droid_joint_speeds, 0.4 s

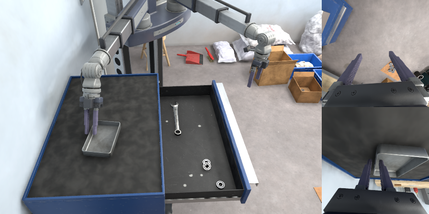R joints 59 138 125 3 -55 -6, 473 -852 984, 34 -47 -81, 81 59 0, 21. L joints -17 176 181 0 -90 17, 774 -57 940, 0 0 -100, 0 100 0, 80. Torso joints 689. Camera 1130 -1135 1720, -51 53 -68, 73 68 -1

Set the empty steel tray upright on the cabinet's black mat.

[0.01, -0.034, -0.034, 0.03, 0.23, -0.03, 0.62, 0.00, 0.000, 0.000, 0.00, 0.00, 0.00, 0.00, 0.000]
